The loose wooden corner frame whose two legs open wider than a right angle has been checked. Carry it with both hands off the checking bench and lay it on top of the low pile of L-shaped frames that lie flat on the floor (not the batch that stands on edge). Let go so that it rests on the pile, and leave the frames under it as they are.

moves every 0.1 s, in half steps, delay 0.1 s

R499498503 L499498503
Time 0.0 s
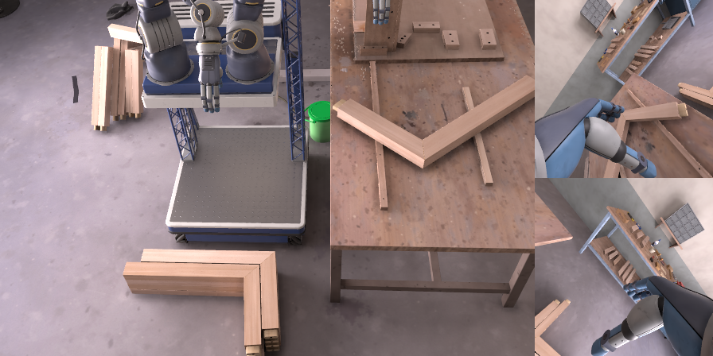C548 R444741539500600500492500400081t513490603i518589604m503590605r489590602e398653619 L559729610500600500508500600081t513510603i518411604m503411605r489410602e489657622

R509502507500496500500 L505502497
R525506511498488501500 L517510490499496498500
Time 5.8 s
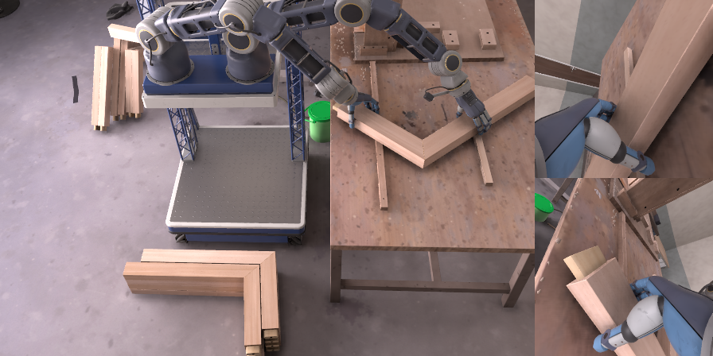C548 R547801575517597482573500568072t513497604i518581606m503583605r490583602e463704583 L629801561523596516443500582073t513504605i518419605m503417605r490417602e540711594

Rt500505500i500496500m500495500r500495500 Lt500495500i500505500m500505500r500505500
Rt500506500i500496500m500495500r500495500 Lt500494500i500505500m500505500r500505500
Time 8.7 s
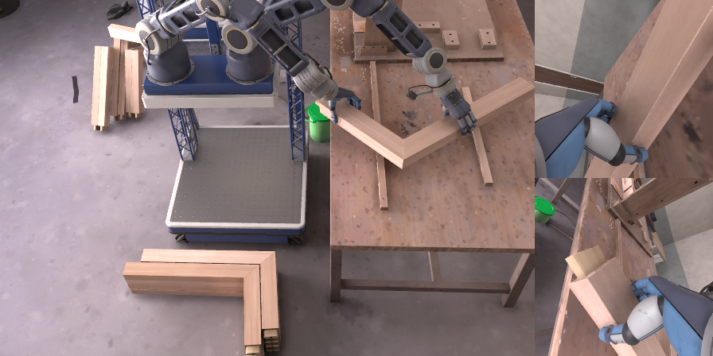C548 R528788564515597481578500563056t513505604i517573605m503574605r489574602e447688578 L608788544524596514449500586055t513493605i517425605m503424606r490424602e528692590

R413496470500510500500e435474464 L403492446500508500500
R412496473500510500500e436474470 L403492446498508501500
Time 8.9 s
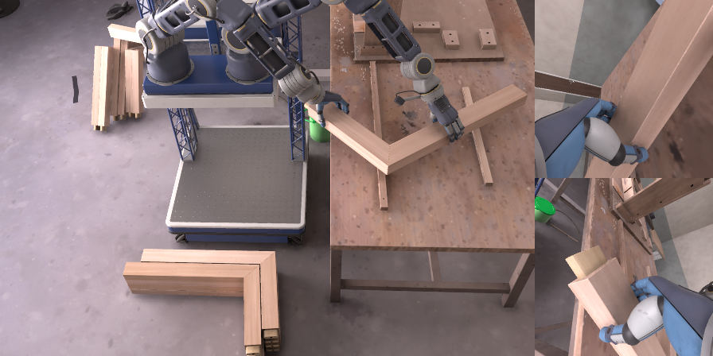C548 R518788560514597480580500560056t512505604i517573605m503574605r489574602e439685574 L598788538525596513452500588055t513493605i517425605m503424606r490424602e526688590

R411494476500510500500 L402492451498508501500
R411494476500510500500 L399490450500508500500
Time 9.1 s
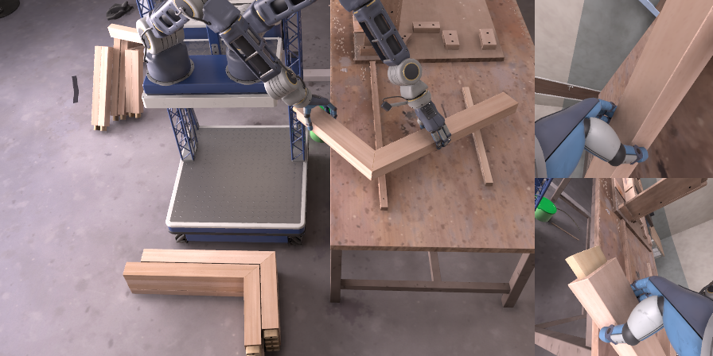C548 R508788557514597480582500557056t512505604i517573605m503574605r489574602e432682571 L587788532525596512455500589055t513493605i517425605m503424606r490424602e524686591

R411494478500510500500 L401492454500508500500e490486506
R410496481500510500500 L398492453498508501500e491490505
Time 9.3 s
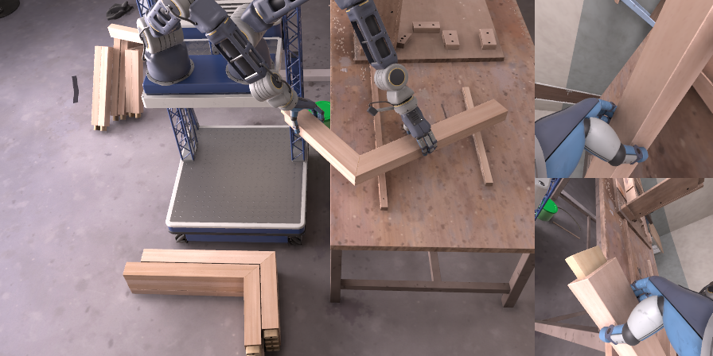C548 R499788554513597479584500554056t512505604i517573605m503574605r489574602e425680569 L576788526525596512458500591055t513493605i517425605m503424606r490424602e523684592

R409496484500510500500 L398492458500508500500
R409494484500510500500 L396490457500510500500
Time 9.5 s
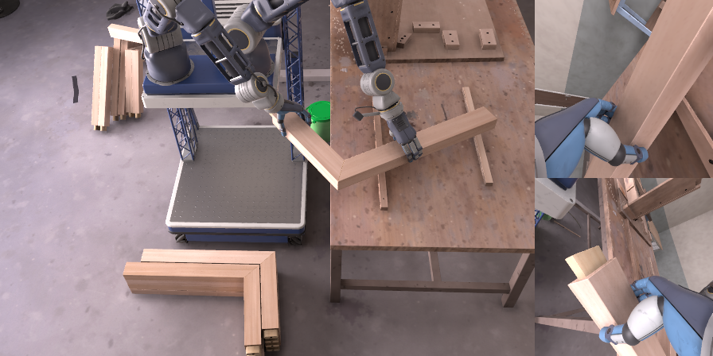C548 R489788552512597479586500551056t512505604i517573605m503574605r489574602e417678568 L566788522525596511462500592056t513493605i517425605m503424606r490424602e521683592

R410494486500510500500e433486493 L396490461500508500500
R410496488500510500500 L397492463498508501500
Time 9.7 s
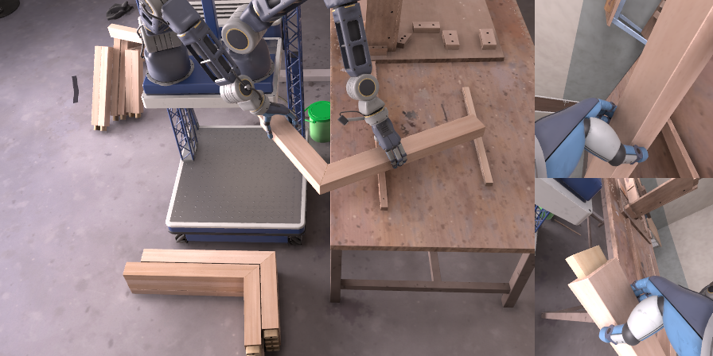C548 R479788550512597478588500548056t512505604i517573605m503574605r489574602e410676567 L555788517526596510465500594055t513493605i517425605m503424606r490424602e519681589

R408496489500510500500 L394492462498508501500e483496480
R410496493500510500500 L394492465500508500500e480496474
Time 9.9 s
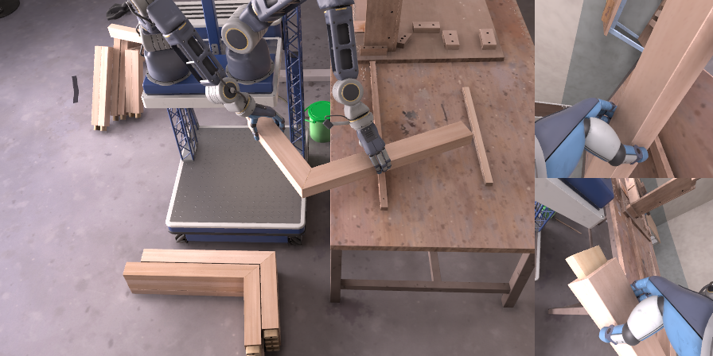C548 R469788549511597478589500545056t512505604i517573605m503574605r489574602e403674567 L543788512526596509468500595056t513493605i517425605m503424606r490424602e517681587

R410496493500510500500 L396492469500510500500e472494468
R410496493500510500500 L394492470499510498500e468494465
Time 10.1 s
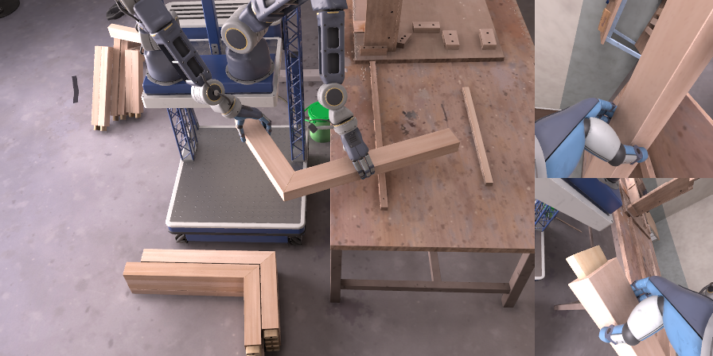C548 R457787547510597477591500541056t512505604i517573605m503574605r489574602e396672568 L529787508526596507473500596055t513493605i517425605m503424606r490424602e515680584

R411496494500512500500 L394492470499508498500
R410496497500512500500 L392490471500508500500
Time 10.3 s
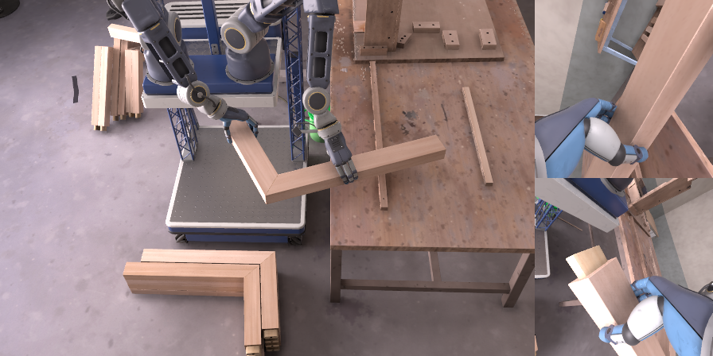C548 R449787547509597477593500538056t512505604i517573605m503574605r489574602e391671571 L520787505527596507476500597055t513493605i517425605m503424606r490424602e511680580

R410496497500510500500 L393490472500510500500e466500462
R410496497500510500500 L393492475498508501500e469504463
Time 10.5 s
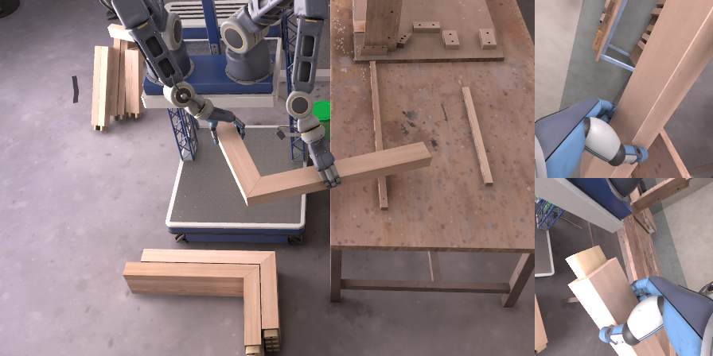C548 R439787546508597477594500534056t512505604i517573605m503574605r489574602e386669573 L509787502527596506480500598055t513493605i517425605m503424606r490424602e507679576

R410496497501510502500 L393492475498508501500e463504461
R410496497501510502500 L393490475500510500500
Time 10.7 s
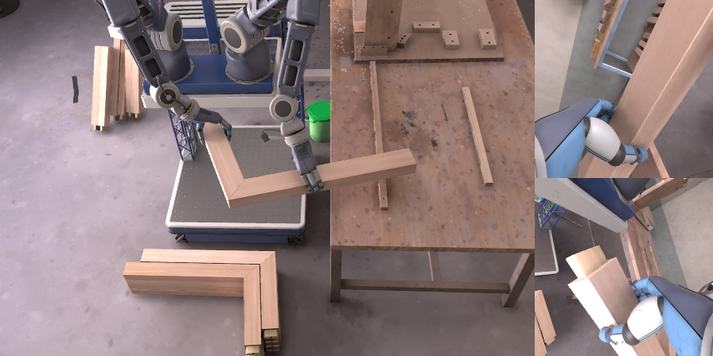C548 R429787546507597476595500531056t512505604i517573605m503574605r489574602e382668575 L497787499527596505483500599055t513493605i517425605m503424606r490424602e504680572

R411496499502510499500 L393492475500510500500
R411496499500512500500 L391492476500508500500e457510458
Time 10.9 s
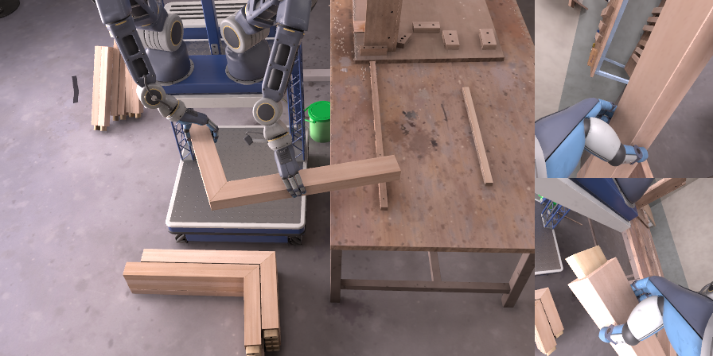C548 R420787545507597477596500527056t512505604i517573605m503574605r489574602e378667577 L486787496527596504488500599055t513493605i517425605m503424606r490424602e499680567

R411496499500512500500 L392492478500508500500
R414496500500510500500 L393492480498508501500
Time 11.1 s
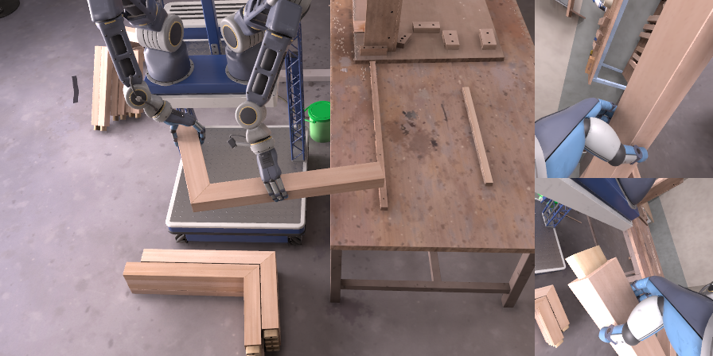C548 R410787545506597476597500523056t512505604i517573605m503574605r489574602e375667580 L474787493527596503491499600055t513493605i517425605m503424606r490424602e494682563

R413496498500510500500 L392490478497510499500
R413494498500510500500 L392490478500510500500m501517497r499508500e451520459
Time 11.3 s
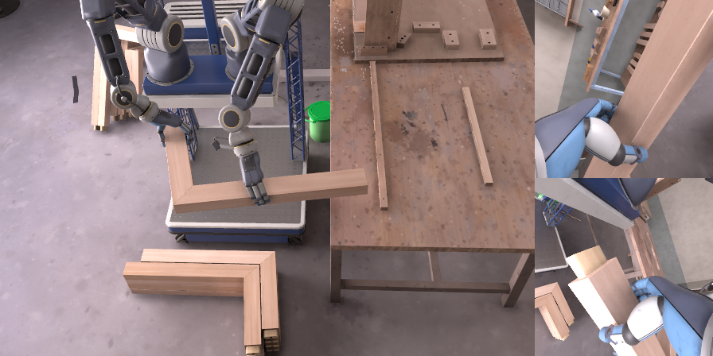C548 R400787545505597476598500519056t512505604i517573605m503574605r489574602e372667581 L462787490528596501495500600055t512493605i517425605m503424606r490424602e488683559

R413498498500510500500 L393494480500508500500
R414504500500510500500 L394500481498508501500
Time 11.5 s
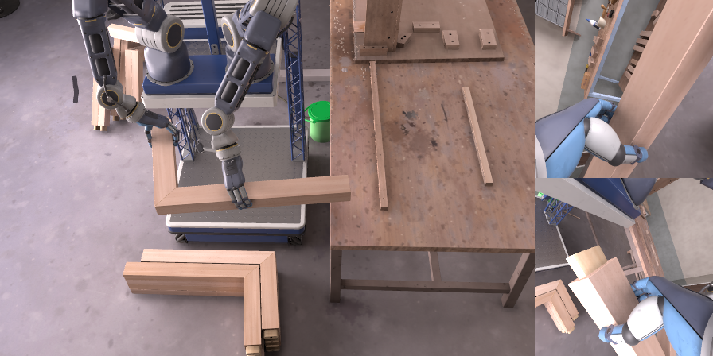C548 R391787545504597476599500516056t513505604i517573605m503574605r489574602e368667582 L451787488528596501498499600055t512493605i517425605m504424606r489424602e483685554

R416518496501510502500 L396514480498508501500
R422534493501510502500 L401530477500508500500e447552450
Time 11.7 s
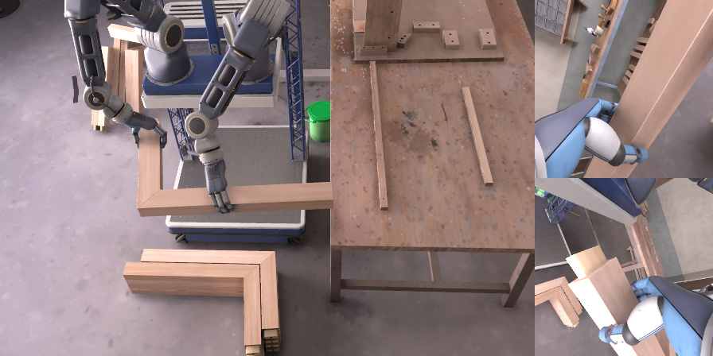C548 R379790544503597476599500511056t513505604i517573605m503574605r489574602e364669582 L436790484527596500503500600055t512493605i517425605m504424606r489424602e477689550

R431556494500508500500e436548470 L416552480500506500500
R446576499500506500500 L433572488498506501500
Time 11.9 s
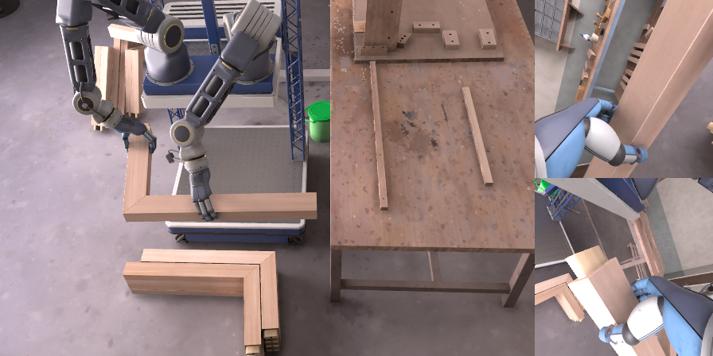C548 R372797543502597476600500509056t513505604i517573605m503574605r489574602e357674579 L428797482527596499506499600055t513493605i517425605m504424606r489424602e472696544

R465584504500504500500 L454580497
R482580508498504501500 L473576505
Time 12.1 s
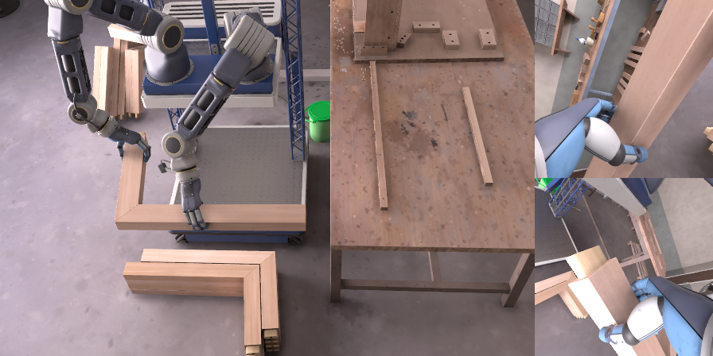C548 R369806544502597476600500507056t513505604i517573605m503574605r489574602e350681574 L423806482527596499507499600055t512493605i517425605m504424606r489424602e467703539

R492564510 L489560509497500499500e489554477
R498548508 L496544509e497542483
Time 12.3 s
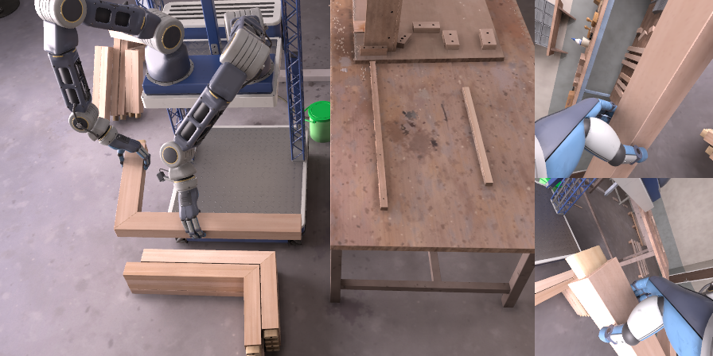C548 R368812545502597476600500507056t513505604i517573605m503574605r489574602e345687572 L422812483528596498507500600055t512493605i517425605m504424606r489424602e466709536

R502528503 L501526506e497524490
R502510503
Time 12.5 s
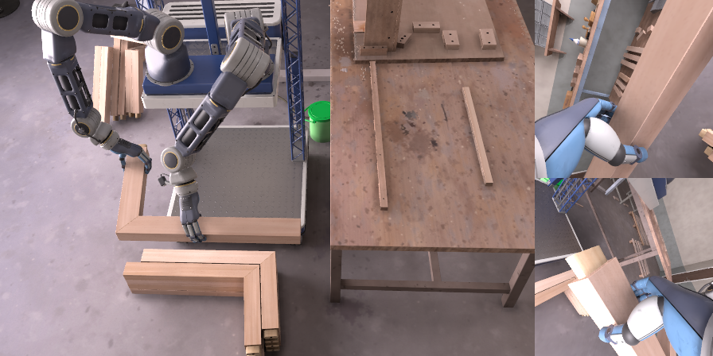C548 R368816545502597476600500507056t513505604i517573605m503574605r489574602e343691570 L422816483528596498507500600055t512493605i517425605m504424606r489424602e465712535

hold
R503496501 L501492502
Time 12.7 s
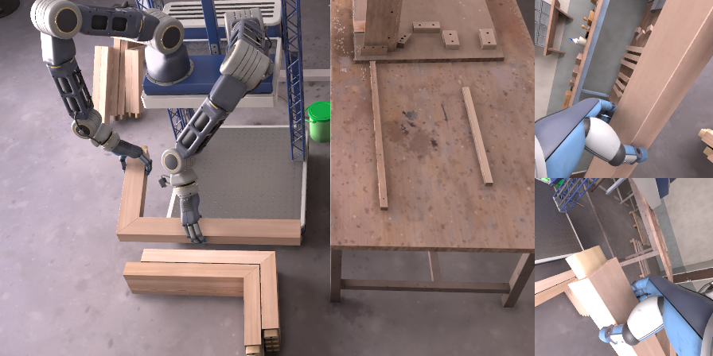C548 R368816545502597475600500507056t513505604i517573605m503574605r489574602e342691570 L422816483528596498507500600055t512493605i517425605m504424606r489424602e465713535

hold
L501492502500500500500
hold
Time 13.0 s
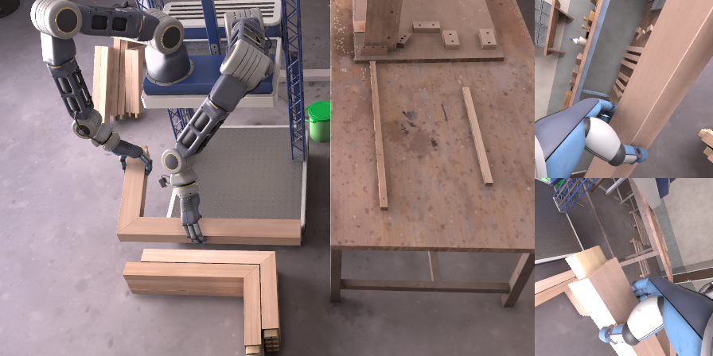C548 R368816545501597475600500507056t513505604i517573605m503574605r489574602e343691570 L422816483528596498508500600055t513493605i517425605m504424606r489424602e466713535

R503502501 L499498503
R501510502e500514500 L499506503e498510501
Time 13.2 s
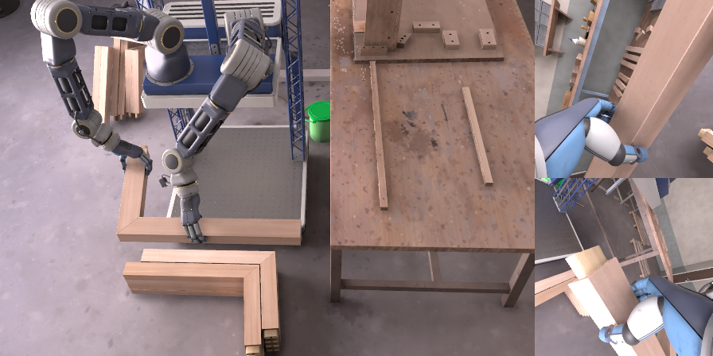C548 R368817545501597475600500507056t513505604i517573605m503574605r489574602e342691570 L422817483528596498508500600055t513493605i517425605m504424606r489424602e466713535

R501520502e501524502 L499516503e498520501
R501528502e504532502 L499524503e499530503
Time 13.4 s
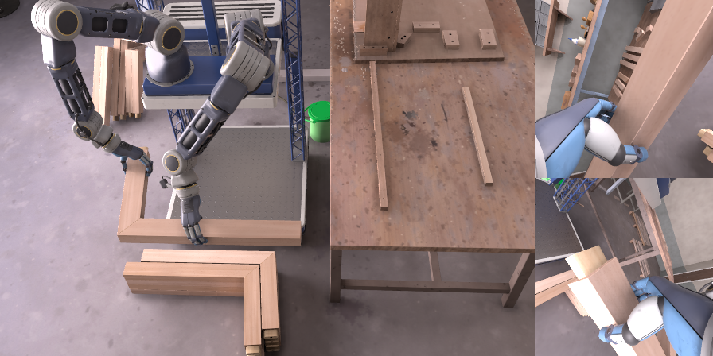C548 R368819545502597475600500507056t513505604i517573605m503574605r489574602e342694570 L422819483528596498508500600055t513493605i517425605m504424606r489424602e466715535

R500534500e503538501 L498532501e498536501
R501542502e499546498 L498540501e499544498
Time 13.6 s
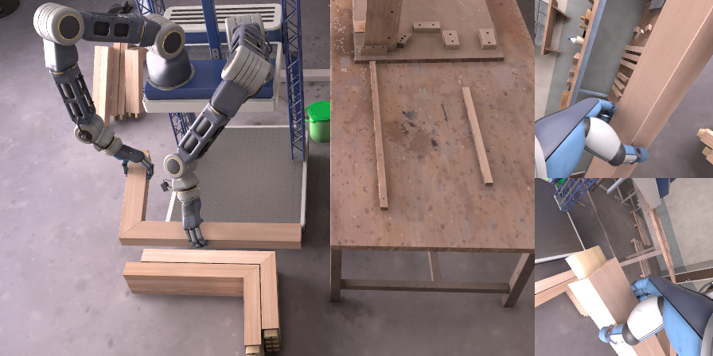C548 R368824545502597475600500507056t513505604i517573605m503574605r489574602e342698570 L422824483528596498508500600055t513493605i517425605m504424606r489424602e465720535

R503548501e495550496 L499544503e499546498
R503546501e496548498 L501542502e499544498
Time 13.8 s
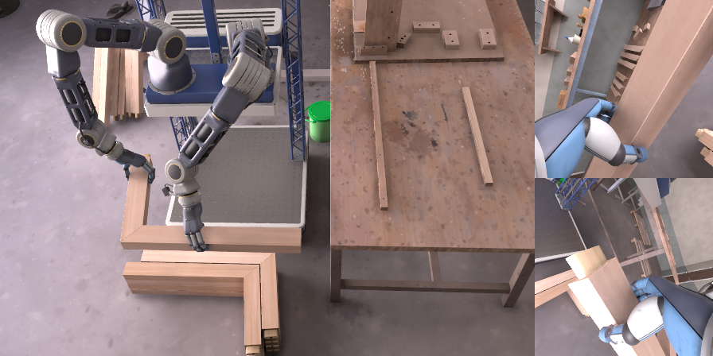C548 R368829545502597476600500507056t513505604i517573605m503574605r489574602e342704570 L422829483528596498508500600055t513493605i517425605m504424606r489424602e465725535

R500538500e500542500 L499536503e498540501
R500536500e503540501 L498532501e498538501
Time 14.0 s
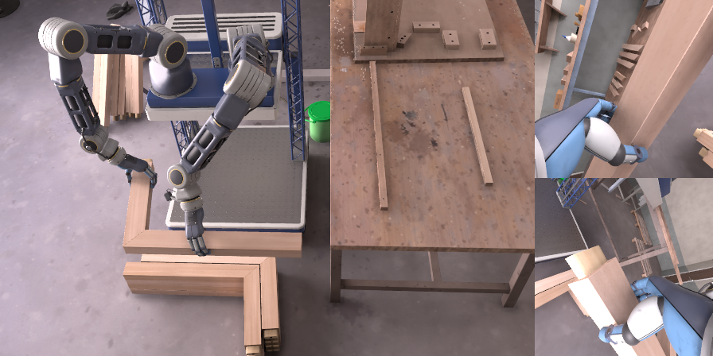C548 R368834545502597476600500507056t513505604i517573605m503574605r489574602e342709570 L422834483528596498508500600055t513493605i517425605m504424606r489424602e465730535

R501540502e500544500 L498536501e498540501
R501538502e500542500 L499534503e498538501
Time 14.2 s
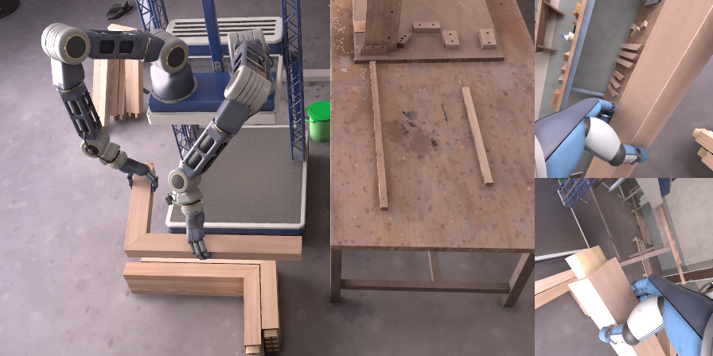C548 R368839545502597475600500507056t513505604i517573605m503574605r489574602e342714570 L422839483528596498508500600055t513493605i517425605m504424606r489424602e465735535

R501538502e500540500 L499534503e500538500
R503536501e502538499 L499532503e500536500
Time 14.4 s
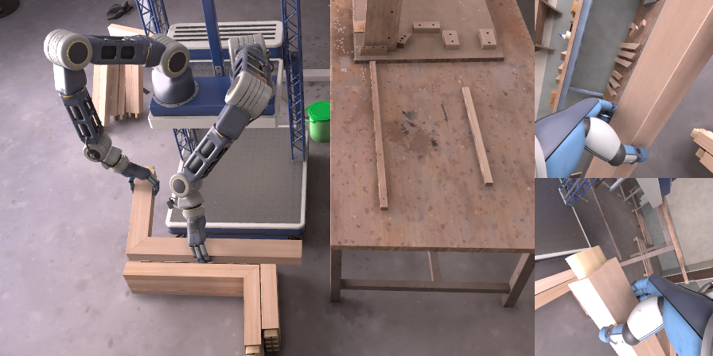C548 R368843545501597475600500507056t513505604i517573605m503574605r489574602e342718570 L422843483528596498508500600055t513493605i517425605m504424606r489424602e465739535

R503534501e502538499 L501530502e498536501
R501532502e503536501 L499528503e499534503
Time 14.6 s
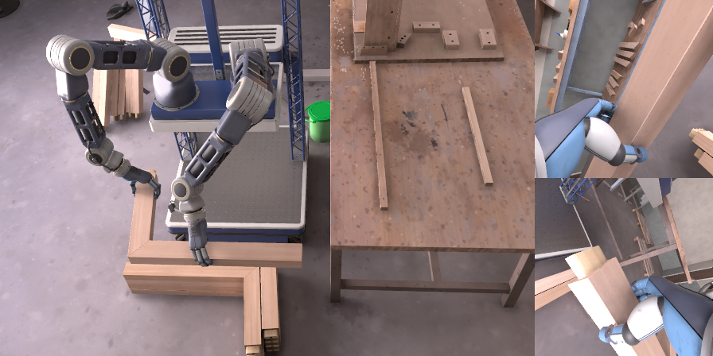C548 R368848545501597475600500507056t513505604i517573605m503574605r489574602e342723570 L422848483528596498508500600055t513493605i517425605m504424606r489424602e465744535

R501536502e501540502 L499532503e498538501
R500538500e500542500 L498536501e498540501
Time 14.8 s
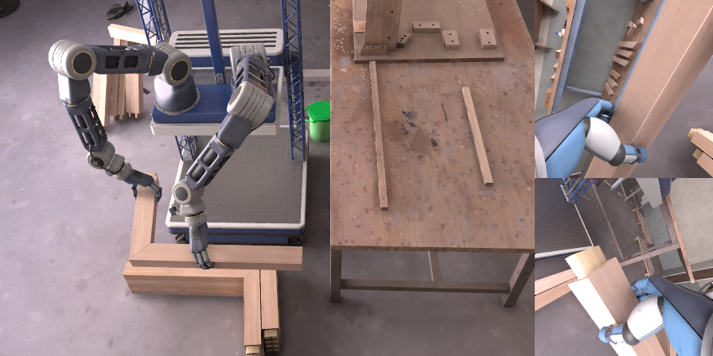C548 R368852545502597475600500507056t513505604i517573605m503574605r489574602e342727570 L422852483528596498508500600055t513493605i517425605m504424606r489424602e465748535

R500536500e502540499 L498532501e498538501
R501536502e502540499 L499532503e500536500
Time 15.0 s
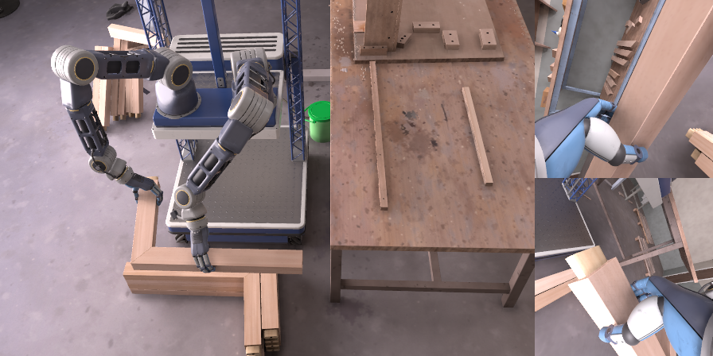C548 R368857545502597476600500507056t513505604i517573605m503574605r489574602e342731570 L422857483528596498508500600055t513493605i517425605m504424606r489424602e465753535

R503536501e500540500 L499532503e500538500
R503536501e500540500 L499534503i500528496m499517497r501508500e498538501
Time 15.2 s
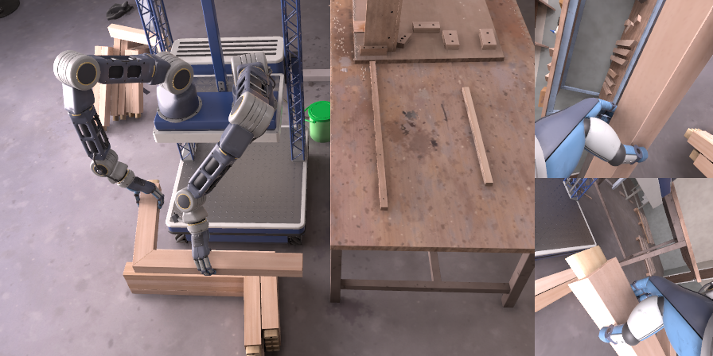C548 R368861545501597476600500507056t513505604i517573605m503574605r489574602e342736570 L422861483528596498508500600055t513493605i517425605m504424606r489424602e465757535

R501534502e503538501 L498530501e498536501
R501534502e503538501 L498530501e498536501
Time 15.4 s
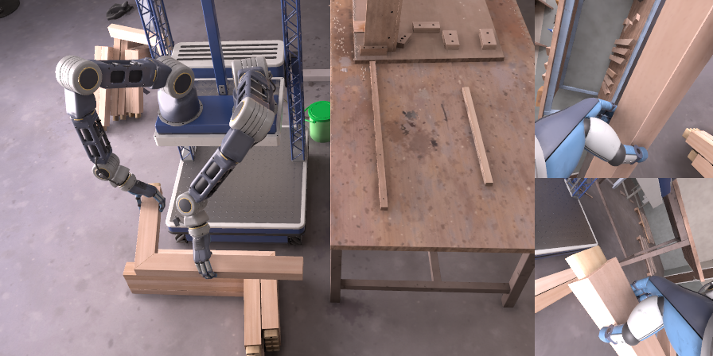C548 R368865545502597476600500507056t513505604i517573605m503574605r489574602e342740570 L422865483528596498508500600055t513493605i518425605m503424606r489424602e465761535

R500536500e500540500 L498532501e498538501
R500536500e500540500 L499534503e498538501
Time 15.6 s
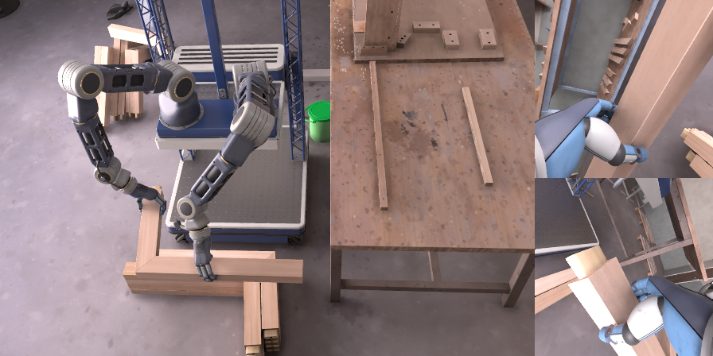C548 R368870545502597475600500507056t513505604i517573605m503574605r489574602e342745570 L422870483528596498508500600055t513493605i518425605m503424606r490424602e465766535

R501536502e500540500 L499532503e498538501
R503532501e503536501 L499528503e501534502
